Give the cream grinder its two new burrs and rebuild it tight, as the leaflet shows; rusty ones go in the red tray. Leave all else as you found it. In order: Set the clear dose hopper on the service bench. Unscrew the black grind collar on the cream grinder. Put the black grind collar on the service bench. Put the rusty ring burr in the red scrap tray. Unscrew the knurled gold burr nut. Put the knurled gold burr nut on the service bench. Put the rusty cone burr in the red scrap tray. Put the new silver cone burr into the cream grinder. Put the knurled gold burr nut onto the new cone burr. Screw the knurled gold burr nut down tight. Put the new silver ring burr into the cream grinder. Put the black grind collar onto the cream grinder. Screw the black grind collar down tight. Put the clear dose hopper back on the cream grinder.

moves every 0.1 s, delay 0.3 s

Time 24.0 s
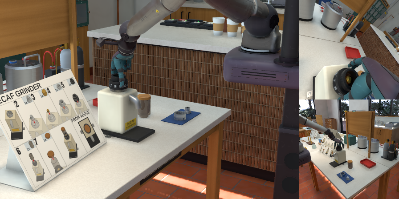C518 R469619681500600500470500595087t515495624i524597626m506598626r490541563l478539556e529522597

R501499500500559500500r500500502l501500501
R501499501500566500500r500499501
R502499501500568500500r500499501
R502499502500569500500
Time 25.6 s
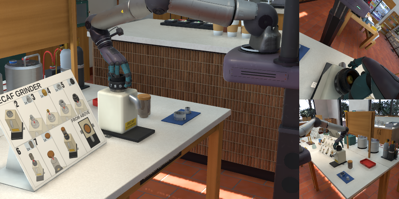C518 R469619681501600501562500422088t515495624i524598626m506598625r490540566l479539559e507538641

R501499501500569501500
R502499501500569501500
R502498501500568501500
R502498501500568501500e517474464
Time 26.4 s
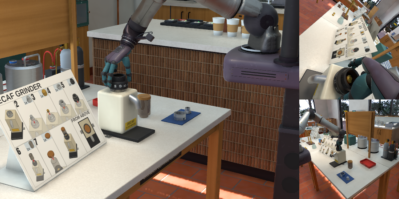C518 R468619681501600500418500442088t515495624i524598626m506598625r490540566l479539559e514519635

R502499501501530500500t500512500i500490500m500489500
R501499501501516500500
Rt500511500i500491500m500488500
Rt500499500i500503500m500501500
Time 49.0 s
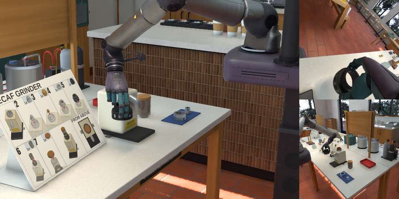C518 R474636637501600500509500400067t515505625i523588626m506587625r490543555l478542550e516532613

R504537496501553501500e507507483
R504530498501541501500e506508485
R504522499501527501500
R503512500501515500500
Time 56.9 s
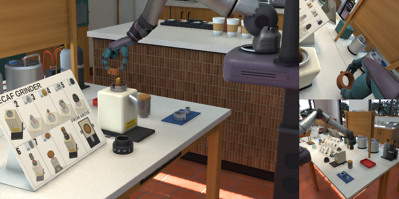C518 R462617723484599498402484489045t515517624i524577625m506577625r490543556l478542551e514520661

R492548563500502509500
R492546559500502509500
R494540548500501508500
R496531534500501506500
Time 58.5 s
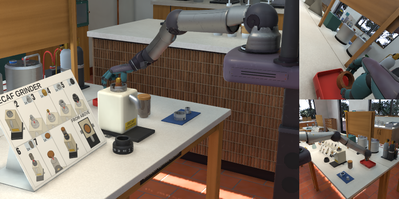C518 R455651766464593497407463492045t515516624i524577625m506577625r490543556l478542551e527566704

R502517499499500505500
R501512499
R501508499t500511499i499495500m500494499
Rt500504500i500498500m500498500
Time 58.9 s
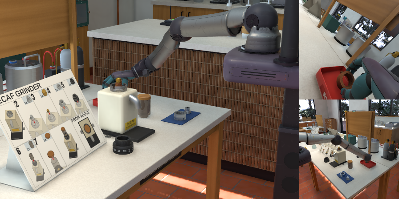C518 R456658766456590496410456492045t515516624i524577625m506577625r490543556l478542551e531573706

R501500499501499500500t500499500i500501500m500501500
R501500499t500497500i500503500m500503500
Rt500495500i500505500m500505500
Rt500492500i500509500m500509500r500498504l500498504
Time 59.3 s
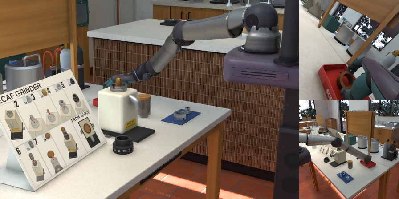C518 R455661766455589496411455492047t515515624i524577626m506577625r490543556l478542551e533578708

Rt500494500i500507500m500506500l500499503
Rt500497500i500503500r500498506l501498505
Rr500500504l501500503
Rr500500504l500500503
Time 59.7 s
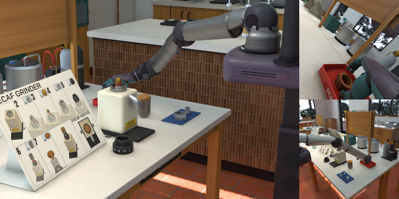C518 R456661766455589496411455491061t515509624i524585626m506585626r490542558l478540553e534578708

Rl500500502
R501498498r500500502
Rr500500502l500500501
R500498498l500500501
Rr500499501
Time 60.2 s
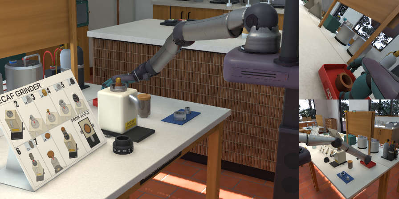C518 R456661766455589496411455491064t515507624i524586626m506586625r490541564l478540557e534578708

hold
hold
R504493499l501499501
R508485498t500506500i500495500m500494500
R512472490500499499500t500512500i500489500m500488500
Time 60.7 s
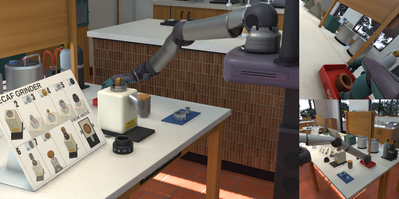C518 R455661766455589496411455491064t515507624i524586626m506586625r490540566l478540559e533578707

R515463477500499496500t500512500i500489500m500488500
R514457457500498493500t500501500i500500499m500499500
R511455440501497490500t500505499i500498499m500497499r500500499l500500499e459430446
R509455427501496488500t500503500i500495500m500496500r500501500l500501500
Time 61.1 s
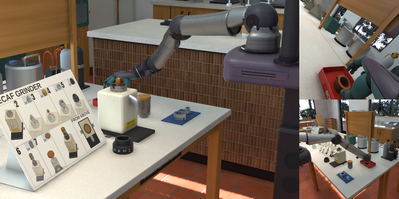C518 R458655764455589496411455491048t515515624i524578626m506578626r490540566l479539560e530572706

R508456422501496488500i500496500
R508456421501496487500t500499500i500501500m501500500
R508457421502496487500t500506499i500498500m500497499r500500499l500500499
R508457421502496487500t500499500i500501500m500499500r500499500l500499500
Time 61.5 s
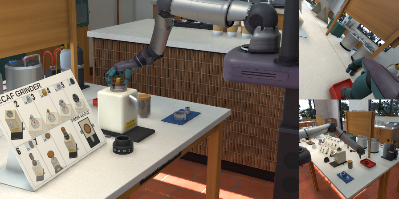C518 R462641744465594496407465488038t515520624i524573625m506573625r490540566l479539559e517548691

R508457421502496487500t500504500i500497500m500497500r500500499e507445423
R508457421502496487500t500499500i499500500m500501500r500500501e515448424
R508458422502497487500t500505499i500497499m500498499r500500499l500500499e523451426
R508461425502497488500t500499500i500499500m500502500r500500501l501500500e529456432
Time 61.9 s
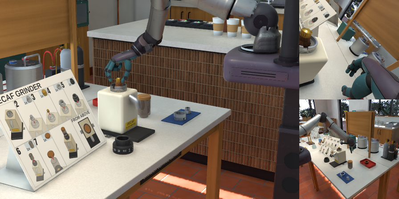C518 R464627718479598497404479483035t515522624i524573625m506570625r490540566l478539559e512526666

R507467432502497489500
R506478450502497492500
R504489468501498494500
R503496485
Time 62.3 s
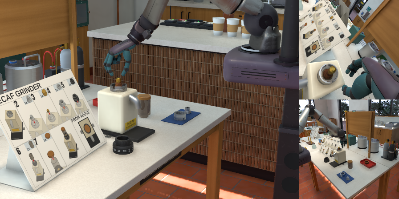C518 R467613691493600499402493479032t515524624i524571625m506570625r490540566l479539559e519509641

hold
hold
hold
hold
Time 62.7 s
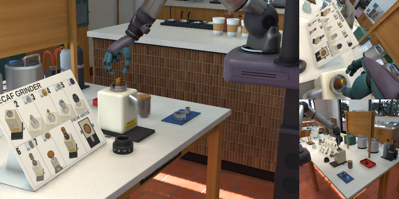C518 R469609680500600500403500477034t515523624i524571625m507572625r490540566l479539560e526502629

hold
R501500501
R501500502
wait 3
R502503501
R502507502t500504500i500498500m500498500r500500499
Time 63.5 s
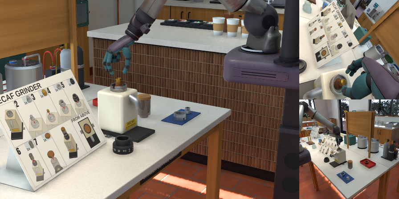C518 R468609680500600500403500477034t515523624i524571625m507572625r490540566l479539560e526502629

R502513502t500502500m500497500
R502516502t500504500i500498500
R502515501t500499500i500501500m500501500
R502511501t500504500i500498500m500498500l500500499
R502507500t500503500i500496500m500496500l500501500
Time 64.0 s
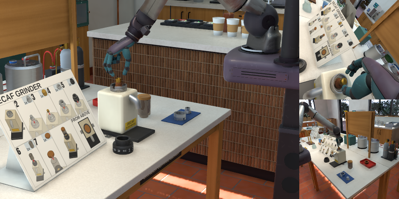C518 R469611681500600500403500477030t515525624i524570625m506570625r490540566l479539560e525504630

R501503500500499500500
Rt500503500i500496500m500495500r500500501l500500501
Ri500496500m500496500
Rt499503500i500496500m500495500
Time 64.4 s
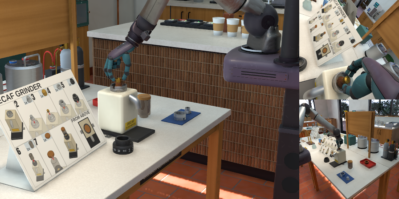C518 R469616681500600500403500477025t515528624i524568625m506568625r490540566l479539559e522506631

Rt499503500i500495500m500495500
Rt500501500i500495500m500495500
Rt500498500i500495500m500501500
Rt500504499i500499499m500498499r500500499l500500499
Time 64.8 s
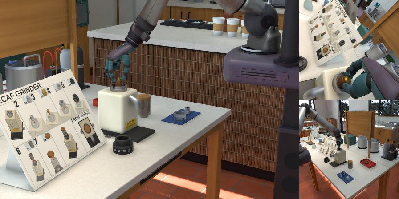C518 R469616681500600500403500476017t515530624i524563625m506562625r490540566l479539560e522506631

Rt501511497i499497498m499496497r500500497l500500498
Ri499496498m499494498l501500497
R502499501500499500500r500500497
R502499501500495500500t500508498r500500497l501501497
R502499501500488500500r500500497
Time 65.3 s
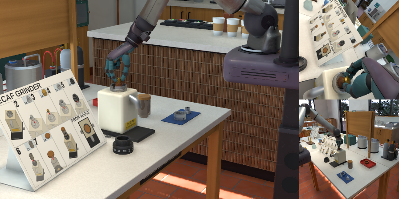C518 R468616681500600500403500476014t515532624i524560625m506560625r490540565l479539559e522506631

R501499501500474500500r500500497l500500498e490510516
R501499500499456500500t500509498i499494498r500500497l500500498
R501499501499441500500
R502499501499434500500t500511497r500501497l500501498
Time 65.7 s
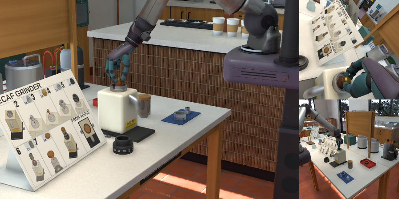C518 R469616681500600500404501471013t515532624i524560625m506560625r490540561l479540555e522507632

R502499501499432500500t500513496i498494498m500495497l500501498e481532529
R502499501499431500500
R502499501499431499500r499501499l500501499
R502499501499431499500t499512496i499493498l500501499
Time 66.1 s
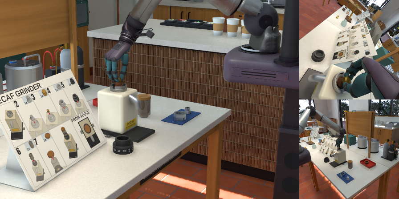C518 R468616681500600501437501422012t516532624i524560625m506559625r491540558l479540553e517513642

R502499501500432499500r499502499
R502499500500432499500
R501499500500432499500
R501499500500432499500
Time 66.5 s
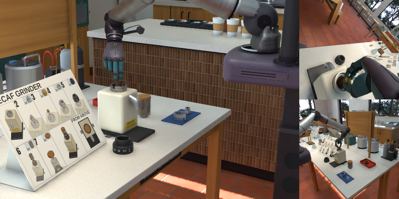C518 R469616681500600500514500401012t515533624i523560625m506559625r490541556l478541551e511524648

R501499501500432499500
R501499500500431499500
R501499500500431499500e508503446
R502499500500431499500e513509431
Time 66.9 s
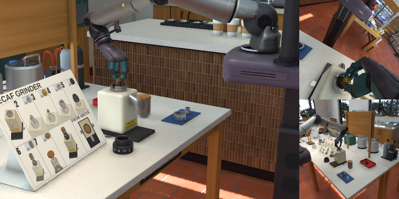C518 R469616681500600500581501442012t514532624i524559625m506559625r490543556l478542551e508532644

R502499500500431499500e519521419
R502499500500431499500e527527415
R501498501500431500500e533523422
R501498501501432500500
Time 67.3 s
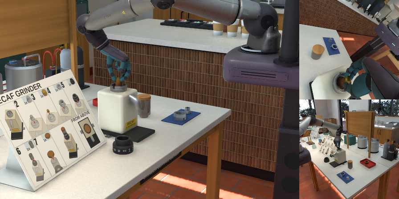C518 R468616681499600500598501519012t514532624i524559625m506559625r490543556l478542551e511533627

R501498501501432501500
R501498501501432501500
R502498501501439501500e525455489
R502498500501453501500e516463499
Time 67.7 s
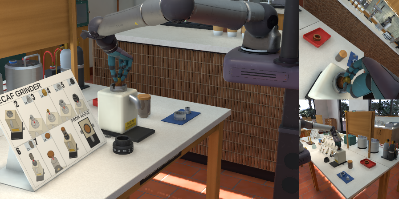C518 R469617681501600499553501585012t514532624i524559625m506559624r490543556l478542551e520539601

R502498501501469500500t500507498i499497499m500497499
R502498501501484500500t500501500i500499500m500500501
Rt500498500i500502500m500502500
Rt500496500i500504500m500504500
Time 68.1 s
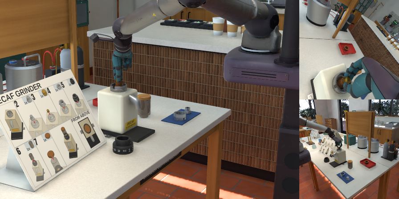C518 R469616681500600499484501599012t514532624i524559625m506559624r490543556l478542551e529526595

R501499500t500494500i500509500m500508500r500499502l500499501
R501499500t500494500m500507500r501497503l501497503
Rt501497500r500498506l501498505
Ri500501500m501502500r500499504l500499503
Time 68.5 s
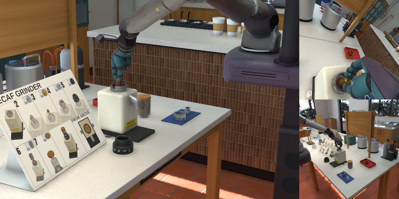C518 R469616681500600500470500595017t514529624i524561625m506561625r490543556l478542551e530522596

R501499500500501500500l500500502
R501499501500508500500r500500502l500500502
R501499501500518500500
R501500501500536501500r500500502l501500502
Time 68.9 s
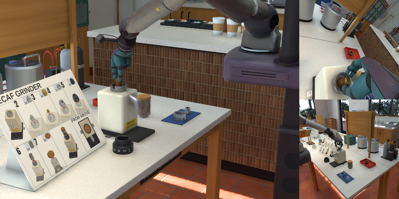C518 R469616681500600500470500595029t515524624i524569625m506568625r490540561l478539555e530522596

R501500501500551501500r500500502l501500502
R501500501500562500500r500500502
R502499501500566500500r500500502l500500502
R503499501500568500500l500500501
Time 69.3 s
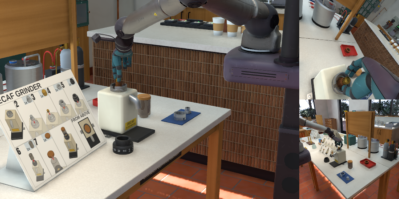C518 R468616681500600500489500599030t515524624i524569625m507568625r490540563l478539557e529529593

R503499501500568500500
R503499501500568500500
R502499501499568500500
R502500502499567500500
